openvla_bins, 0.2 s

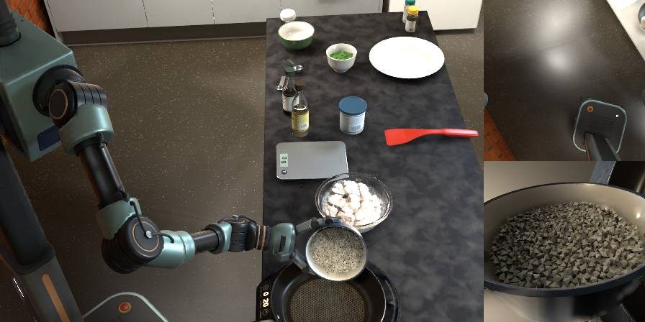R 211 207 1542, 99 13 3, -14 92 36, 123, tips 0 -72 146, 12 72 146, -12 65 147. L -542 -504 1820, 26 39 88, 81 41 -42, 126, tips 0 75 145, 12 -74 147, -12 -74 147. Camera 1396, -8 -73 -68

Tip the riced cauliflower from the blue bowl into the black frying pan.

128 128 125 141 131 126 219 128 128 128 128 128 128 128 128 128 128 128 128 128 128 128 255 128 128 128 128 128 128 128 128 128
